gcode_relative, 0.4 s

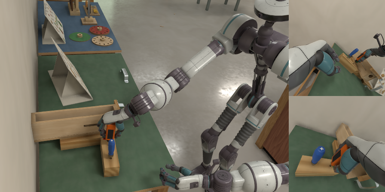R 973 -79 949, 5 -5 -100, 73 -68 7, 37, tips 15 29 153, 31 83 155, 5 89 156. L 822 191 898, 20 -95 -23, -98 -20 0, 18, tips 21 -39 153, 29 -78 154, 6 -78 154. Base. Camera 1448 707 1888, -51 -62 -60, -82 56 13

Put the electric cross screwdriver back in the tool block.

T1 G91 G1 X0.0 Y0.0 Z0.0 A0.0 B0.0 C0.0 S21.6
T1 M100 (thumb) -3.9 -0.1 -0.1
T2 G91 G1 X0.0 Y0.0 Z0.0 A0.0 B0.0 C0.0 S18.0
